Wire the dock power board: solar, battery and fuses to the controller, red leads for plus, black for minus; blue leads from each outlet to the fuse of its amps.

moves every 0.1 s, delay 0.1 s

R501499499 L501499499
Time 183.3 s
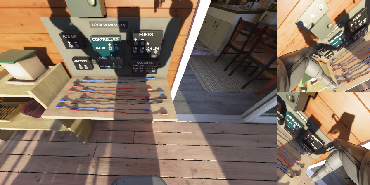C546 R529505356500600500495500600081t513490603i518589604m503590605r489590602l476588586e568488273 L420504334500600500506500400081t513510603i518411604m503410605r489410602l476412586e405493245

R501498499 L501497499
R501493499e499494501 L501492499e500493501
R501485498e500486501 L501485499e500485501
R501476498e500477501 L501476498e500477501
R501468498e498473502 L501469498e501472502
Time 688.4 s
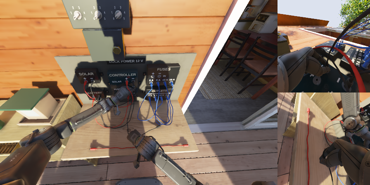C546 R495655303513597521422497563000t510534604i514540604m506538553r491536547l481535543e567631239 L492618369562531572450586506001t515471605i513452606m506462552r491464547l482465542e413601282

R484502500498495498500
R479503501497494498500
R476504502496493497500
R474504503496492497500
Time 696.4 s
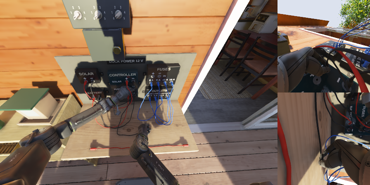C546 R516663322562572533460493591001t511530604i513549605m505537559r492534553l482533548e551632232 L492618369562531572450586506001t515471605i513452607m506462552r491464547l482465542e413601282

Rt503508498i502491497m500500497r500500498l500500498
R501499499500499500500r500500498l500500498
R501498498500498500500t502512496i501489496m500500498r500500498
R501494497500495500500t503514495i502487495m500500498r500500498l500501498
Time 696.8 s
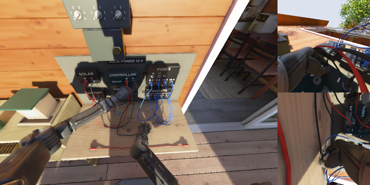C546 R516663322562572533459493591002t511528604i514549605m505537556r492533550l482533546e551632232 L492618369562531572450586506001t515471605i513452607m506462552r491464547l482465542e413601282

R501488496500492500500t502512496i502489496m500500498r500501498
R501482494501489500500t502509497i502491497m500501498
R502476492501485501500i501491497l500501499
R503469492501482501500r499501499
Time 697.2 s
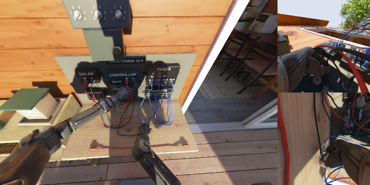C546 R516659320559572538452493587002t511529604i514549605m505537553r492534548l482534544e556632230 L492618369562531572450586506001t515471605i513452607m506462552r491464547l482465542e413601282

R506462493501479501500e540496503
R509455497501478501500t502511497i501490497r500501499e544494510
R512448500501477501500t502513496i501488496r500501499e547492519
R514442505501477501500t503515495i502486494
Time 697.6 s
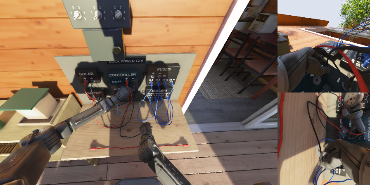C546 R517650319550572549437492577003t511529604i514549605m505538553r491535547l482535543e565631231 L492618369562531572450586506001t515471605i513452607m506462552r491464547l482465542e413601282

R516439510501477501500t503517494i503484493
R518437516501478500500t503519493i503482492r500501500
R519438521501479500500t503521492i503481492
R519439526500480499500t504520492i500481491
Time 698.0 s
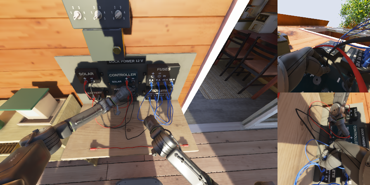C546 R521632322536572559421490560001t510529604i517548605m505538553r492536547l482535543e579627240 L492618369562531572450586506001t515471605i513452607m506462552r491464547l482465542e413601282

R518441530500481498500t508518493i497482491
R518443534500481497500t511517493i500481491
R518446538500481497500e539452559
R518449541499480497500t512519492i502482491e538447555
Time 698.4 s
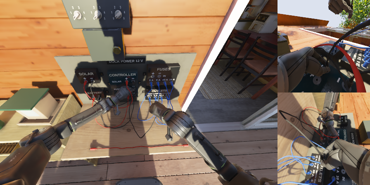C546 R527614331525571566410492542000t506531603i515548605m505538553r492536547l482535543e590619257 L492618369562531572450586506001t515471605i513452607m506462552r491464547l482465542e413601282

R517453544499479497500
R515460544498478497500t508521492i503483492
R512467544499478497500
R509475540499479497500
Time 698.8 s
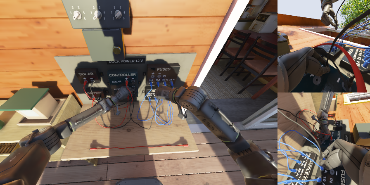C546 R532599346511571569402497519002t514529604i513548605m505538553r492536547l482535543e601601275 L492618369562531573450586506001t515471605i513452607m506462552r491464547l482465542e413601282

R507482536499480498500t501521492i503481492
R504489533500484499500
R502494530500488499500
R501498527
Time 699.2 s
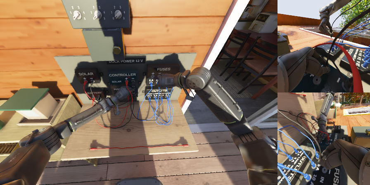C546 R534594356500572569400500501001t514530604i516549606m505538553r492536547l482535543e601596281 L492618368562531573450586506001t515471605i513452607m506462552r491464547l482465542e413601282

R500501524t503519492i501479490
R500502518
R499502512t505513496i500485494
Rt505508498i500491497
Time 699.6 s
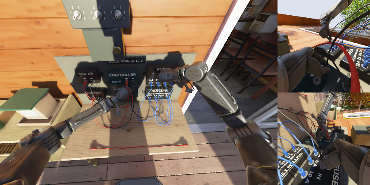C546 R534594364497572569400500495001t511530604i514549605m505538553r492536547l482535543e598594285 L492618368562531573450586506001t515471605i513452607m506462552r491464547l482465542e413601282

hold
Rt502510497
hold
hold
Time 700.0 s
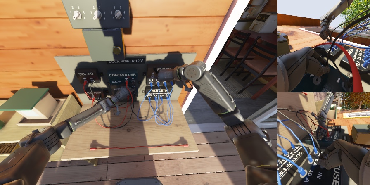C546 R533594366497572570400500495003t514528605i513549605m505538553r492536547l482535543e597594286 L492618368562531572450586506001t515471605i513452607m506462552r491464547l482465542e413601282

hold
R498499501
R496498503t500510497
R496498503
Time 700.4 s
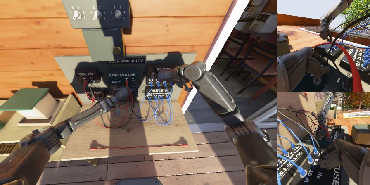C546 R533594366497572570400500495003t514529605i513549605m505538553r492536547l482535543e597594286 L492618368562531572450586506001t515471605i513452607m506462552r491464547l482465542e413601282

hold
R498499502
R499499503t500509497
R499499504
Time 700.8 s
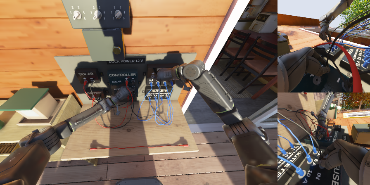C546 R532594367497572570400500495003t513529605i513549605m505538553r492536547l482535543e596594287 L492618368562531572450586506001t515471605i513452607m506462552r491464547l482465542e413601282

R499499504
R500500503
hold
Rt499511496i502488496
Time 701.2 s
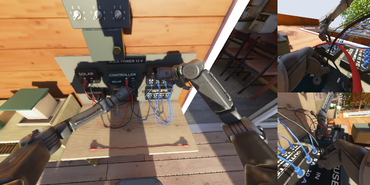C546 R532594368497572570400500495003t513529604i513549605m505538553r492536547l482535543e595594288 L492618369562531573450586506001t515471605i513452606m506462552r491464547l482465542e413601282

Rt499514495i503486494
Rt499515494i503484493
Rt500517494i503482493
Rt500520492i502481492
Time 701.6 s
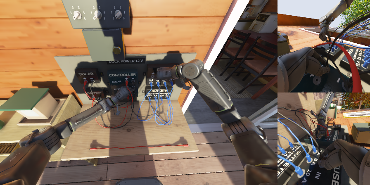C546 R532594368497572570400500495002t512529604i514549605m505538553r492536547l482535543e595594288 L492618369562531572450586506001t515471605i513452606m506462552r491464547l482465542e413601282

L500500500
hold
Rt502520492i498482491
hold
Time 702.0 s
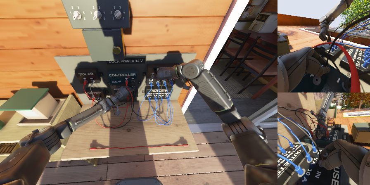C546 R533594369497572570400500496000t511530604i519548605m505538553r492536547l482535543e595594288 L492618369562531573450586506002t515471605i513452606m506462552r491464547l482465542e413601282

Rt504519493
Lt500478491i504524489
Lt500482494i504520492
Lt500480493i504522491
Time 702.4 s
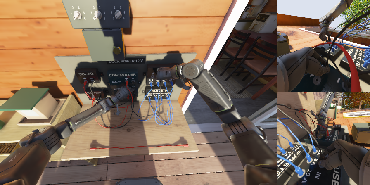C546 R532594368497572570400500495002t511529604i513548605m505538553r492536547l482535543e595594288 L492618369562531572450586506002t515471605i514452607m506462552r491464547l482465542e413601282

Lt500478491i504524489
Lt501476490i505525488
hold
hold
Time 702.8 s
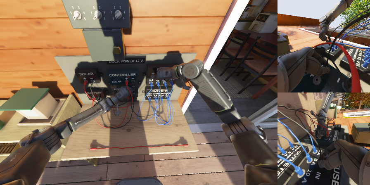C546 R532594368497572569400500495002t511529604i513548605m505538553r492536547l482535543e595594288 L492618369562531572450586506002t515471605i514452606m506462552r491464547l482465542e413601282

R501500502 Li504524489m500500501
R501500503502500500500 Lt500484494i503516493m500500502r500501502l501501502
R501501503509500500500 Lt498498498i500502498m500501505r500503504
R501502501515500501500 Lt498506500i499493499m500502507r500501505l500501504
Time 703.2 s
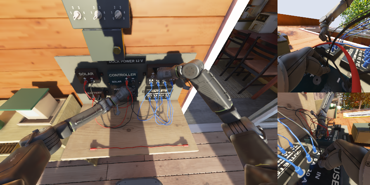C546 R532594369497572570400500495002t512529604i513548605m505538553r492536547l482535543e595594288 L492618369562531573450586506002t515471605i514452607m506462553r491464547l482465543e413601282

R501502500519500501500 Lt498507500i499492499m500501505r500501504l500501503
R501502499520500501500 L500500500t498507500i499492499
R501501500515500501500t501521492 Lt499503500i499496500m500500502r500500502l500500501
Li500499500r500500502l500500501
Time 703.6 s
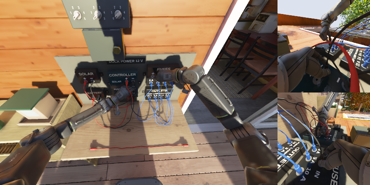C546 R533594369496560580400500495002t512528604i513548605m505538553r492536547l482535543e598597283 L492618369562531573450586506011t513478605i513444605m506463560r491466552l482466547e413601282

R500499501505500500500 Lm499500502l500500501
Lr500500502l500500501
Li500501500m500500501l500500501
Ll500500501
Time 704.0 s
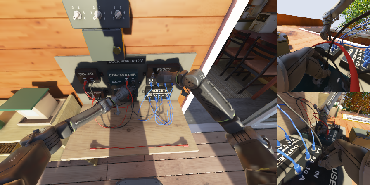C546 R533594369496553585400500495002t512528604i513548605m505538553r492536547l482535543e598599281 L492619369562531573450586506013t512478605i513443605m505464562r492466555l482466548e413601282

R500499501501500500500t502523490i504481491
R501499502502500500500t502524490i504480491 Ll501500501
R501499502505500500500i504480490
R501500502509500501500i504479490
R501500502514500501500 Ll500501501
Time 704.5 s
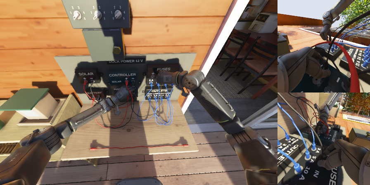C546 R533594369496550586400500495002t512529604i514548605m505538553r492536547l482535543e599599280 L492619369562531573450586506012t512478605i513443605m506464562r492466556l482466549e413601282

R500501501516500501500
R500501501516500501500
hold
R500500500507500500500
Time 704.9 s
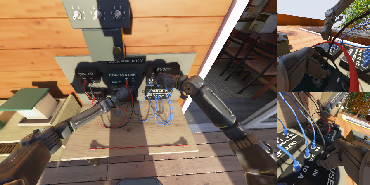C546 R533594369495538592400500495002t510529604i514548605m505538553r492536547l482535543e599602277 L492619369562531572450586506012t512478605i513443605m506464562r492466556l482467550e413601282

hold
hold
hold
hold
R500499502t504527487i504477488
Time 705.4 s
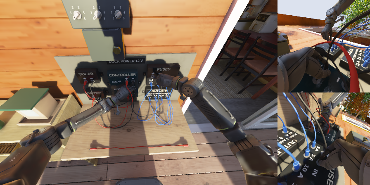C546 R533594369495534594400500495001t510529604i514548605m505538553r492536547l482535543e600603275 L492619369562531573450586506012t512478605i513443605m506464562r492466556l482467550e413601282

Rt504528487i504476488
R499499504
Ri504476487
R499499504
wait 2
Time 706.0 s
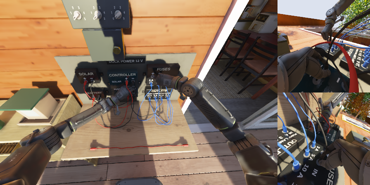C546 R533594370495534594400500495001t510529604i515548605m505538553r492536547l482535543e599603276 L492618369562531573450586506012t512478605i513443605m506464562r492466556l482467550e413601282

R500499505t506530484i505473485
R500500506t506533482i505471483
R500500507
R500500507
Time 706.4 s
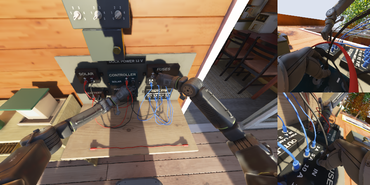C545 R533594370495534594400500495001t510530604i514548605m505538553r492536547l482535543e599603276 L492618369562531573450586506012t512478605i513443605m506464562r492466556l482467550e413601283

R500500507i506471482
hold
hold
R500500507501499500500t507533482i506469481e496501503
R500500508501498500500t507534481i506468480
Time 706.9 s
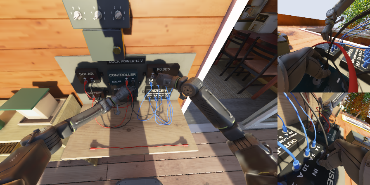C545 R533594371495534594400500495000t510530604i514548605m505538553r492536547l482535543e599603277 L492618369562531573450586506012t512478605i513443605m506464562r492466556l482467550e413601283

R501500509501496500500
R501500509500496500500
hold
R500500509500498500500
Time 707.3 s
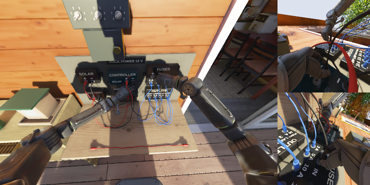C545 R533594371492534594400500491000t510530604i515548605m505538553r492536547l482535543e599602277 L492618369562531573450586506012t512478605i513443605m506464562r492466556l482467550e413601283

hold
hold
hold
Ri506467479
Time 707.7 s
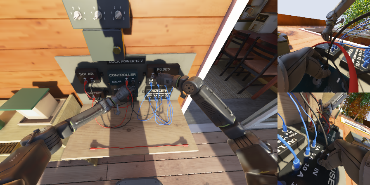C545 R533595372490534593401500490000t510530603i515548605m505538553r492536547l482535543e600601278 L492619369562531573450586506012t512478605i513443605m506464562r492466556l482467550e413601283

hold
hold
R499501503501502500500t507532483i506469481
R499501500501503500500t506528486i505472484
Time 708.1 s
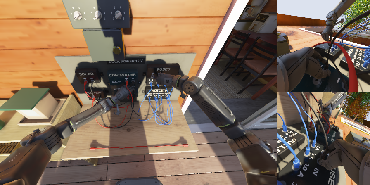C545 R533595372490534593401500490000t510530603i514548605m505538553r492536547l482535543e600601278 L492619369562531573450586506012t512478605i513443605m506464562r492466556l482467550e413601283

R498501497500504500500t506526488i504474486
R498500495500505500500t506524489i504476488
R498500495t506523490i504477489
Rt506522491i503478490
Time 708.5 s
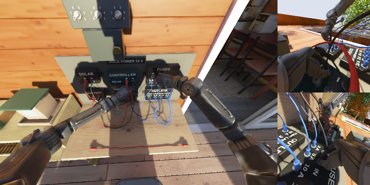C546 R533595370494534594400500493000t509530604i514548605m505538553r492536547l482535543e599603276 L492619369562531572450586506012t512478605i513443605m506464562r492466556l482467550e413601282

Ri504479490
Rt507521491
Ri503480490
hold
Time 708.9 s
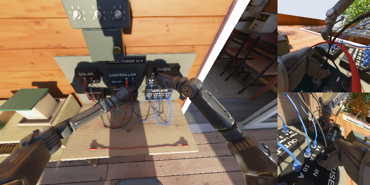C546 R533595370496534594400500495001t508529604i513548605m505538553r492536547l482535543e599604275 L492619369562531572450586506012t512478605i513443605m506464562r492466556l482467550e413601281

Rt505516495i502485494
R499499498t502506498i500495498 L497499496
R500499498t500499500i500501500 L494499493
R500496498t500499500i500501500 L486498486500499501500
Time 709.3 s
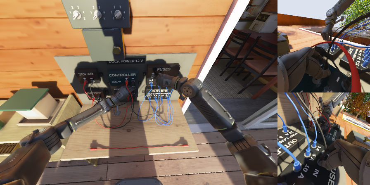C546 R533595370496534594400500495003t508528604i513549605m505538553r492536547l482535543e599604275 L492619368562531572450586506012t512478605i513443605m506464562r492466556l482467550e412601281

R501493495t500499500i499502500 L477498478498497502500
R504486487500501501500t500498500i499502500 L469496470496492504500
R509482477500504501500t501495500i500505500m500500501r500499501l500500501 L465495463492487506500
R519484465498509503500t503495500i500506500m500500502l501498502 L464493458490483509500
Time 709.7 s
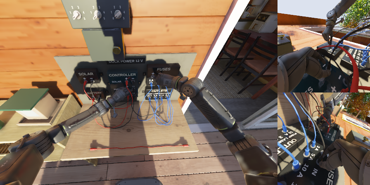C546 R533594369496534594400500495005t508527604i513551605m505538553r492536547l482535543e599603274 L486619363559533574448586503012t512478605i513443605m506464562r492466556l482467550e406601276

R529490457497514504500i500504500m500499506r500498505l500498504 L466492454489482510500
R538501454496519505500t503499501m500499503r500499503l500499503 L470492451488481511500
R543512455495522505500m500498504r500499506e512517445 L473494449488481512500
R543523456495523506500m500499503l500500501e504522439 L474498448488480512500
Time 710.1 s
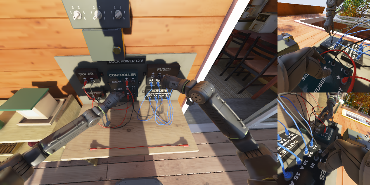C546 R540590358505537593400497507012t511522604i513556605m506537557r492534551l482533546e605604266 L476617351541546578442580483012t512478605i513443605m506464562r492466556l482467550e397606256

R541531457495524506500t501500500m500499503l500500501e495526435 L474503448488479513500
R537538457494524506500l500500501e485528432 L474510449487477513500
R533543457494525506500m500500502r500500501l501500501 L475517450487477512500
R529547457494525506500l501500501 L476524453487476512500
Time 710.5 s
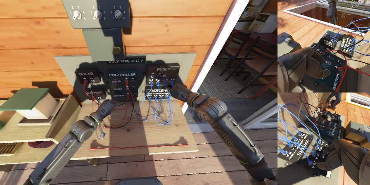C546 R553598345524542587405491530011t512522605i513556606m506535560r492534555l482533548e605611247 L468617336519560578438568462012t512478605i513443605m506464562r492466556l482467550e406619231

R526550457494525505500m500501501l500500501 L478528455487477512500
R522551457494525505500m500501501l500500502 L479532457487477512500
R520552457494525505500 L480534459487477512500
R516553457494525506500 L479536461487477512500e551497451
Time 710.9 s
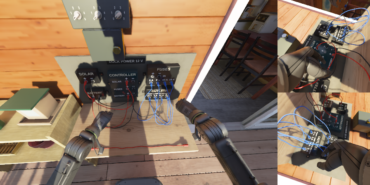C546 R563615331543550575418488556012t513522605i513556606m506536562r492534555l482533549e590620221 L459627320490572569443552437012t512478605i513443605m506464562r492466556l482467550e426624207

R513554456494524506500 L479537463487478511500e541493459
R509555456494524506500e436499442 L477537465486478511500e530491467
R506555457494524505500e444492450 L476537467487478511500e524490474
R503553459494524505500e450489459 L476537470487478512500e518492481
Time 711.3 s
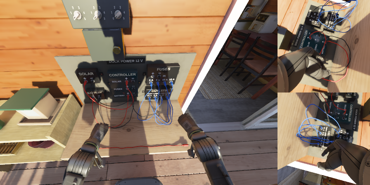C545 R567629319555557561433486573012t513522605i513556605m506536562r492534555l482533550e575622206 L452637310469577555452538421012t512478605i513443605m506464562r492466556l482467550e435622197

R501550462494524505500e454489468 L476536473487478512500e513495489
R500544466494524506500e458492478 L478533478487478512500e509500498
R499539471494524506500e463495486 L479529481487478512500e505504506
R499531478494523506500e468499495 L483523486487479512500e503509515
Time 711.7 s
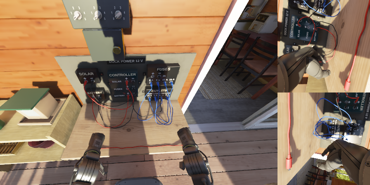C545 R568645307564564543454488588012t513522605i513556606m506536562r492534555l482533550e561619195 L444648301449579535468521407012t512478605i513443605m506464562r492466556l482467550e439621193

R500524483495523506500e472502502 L487519489487479511500e501512521
R500516489495520505500e478504506 L491512494489482510500e500512524
R500511493496516504500e484505508 L494508496491485508500e503511522
R500506496497511503500e491504506
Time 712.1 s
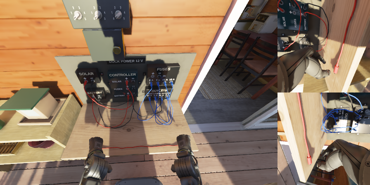C545 R568654300568570523477491597012t513522605i513556605m506536562r492534555l482533550e552619194 L439654296435575512488505401012t512478605i513443605m506464562r492466556l482467550e440623197

L499502499497495503500
hold
hold
hold
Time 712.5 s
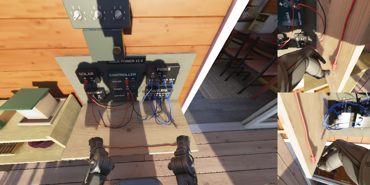C545 R568655299568572515486493599012t513522605i513556606m506536562r492534555l482533550e550620196 L438655295431572503496500400012t512478605i513443605m506464562r492466556l482467550e441625201

hold
hold
hold
L500500501
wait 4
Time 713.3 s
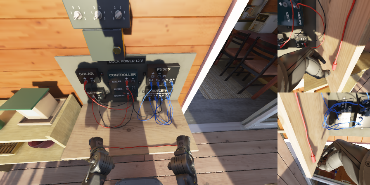C545 R568655299568572515486493599012t513522605i513556606m506536562r492534555l482533550e550620196 L438655295431572503496500400012t512478605i513443605m506464562r492466556l482467550e441625201

R500506500e508501501 L500507499500499500500
R500513501e515502503 L501513498
R500517501500499499500e519503504 L501517498
R501518501e518502504 L501517498
R501516500e516502504 L500515499
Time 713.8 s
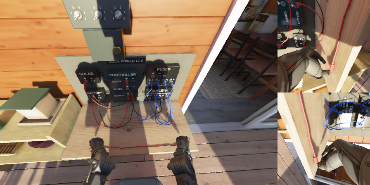C545 R568659299568572515486493599012t513522605i513556606m506536562r492534555l482533550e554620197 L438659295431572503497500400012t512478605i513443605m506464562r492466556l482467550e441625201

R500513500500500500500e514502504 L500513499
R500508500
hold
R500502500
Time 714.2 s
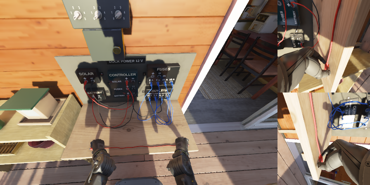C545 R568662299569571515486493599012t512522605i513556606m506536562r492534555l482533550e558621198 L438663295431572503497500400012t512478605i513443605m506464562r492466556l482467550e441625201

hold
hold
Rt502503500i500497500e505500501 L499501500t501496500i500502500
R502501501t502505500i500495500 Lt501494500i500504500
Rt502505500i500494500e509500502 Lt501494500i500505500
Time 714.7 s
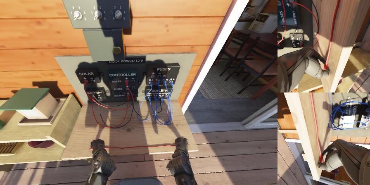C545 R568663299569571515486493599009t511524605i513554606m506536562r492534555l482533550e559621198 L438663295431572503497500400009t512476605i513444605m506464562r492466556l482467550e441625201

Rt502506500i500494500 Lt501494500i501505500
Rt502505500i500494500 Lt501494500i501506500
Rt502506500i501494500 Lt501494500i501506500
Rt503508498i501492497r500500499 Lt501494499i501507499
